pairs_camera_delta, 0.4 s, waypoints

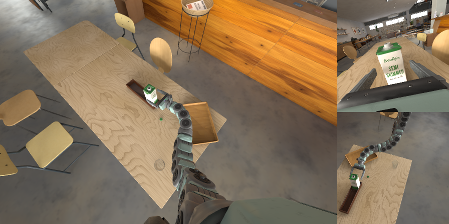R -116 -129 903, -75 -46 47, 63 -71 31, 110. Base. Camera 947, 0 -39 -92

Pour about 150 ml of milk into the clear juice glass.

position x=-35 y=-23 z=+23 rotation rx=-0.1 ry=+0.5 rz=+0.2 | base forward=+0 left=+0 turn_left=+0.0
